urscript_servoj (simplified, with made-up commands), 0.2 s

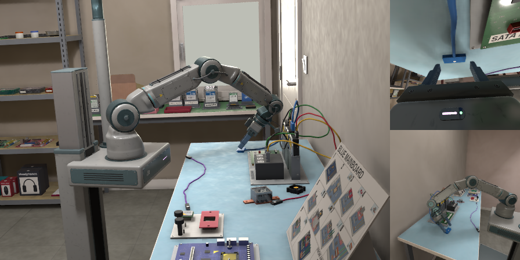R joints -34 62 5 64 16 87 29, 450 387 34, -62 -3 -78, 5 -100 0, 73. Torso joints 539. Base. Camera 811 -1696 571, -26 94 -22, 97 25 -5
servoj([-0.5938, 1.0859, 0.0914, 1.1146, 0.2842, 1.5144, 0.5148])
rq_move(86)
set_torso([0.539])
set_base([0.000, 0.000, 0.0000])

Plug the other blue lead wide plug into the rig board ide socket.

servoj([-0.5941, 1.1074, 0.0914, 1.1107, 0.2829, 1.4961, 0.5088])
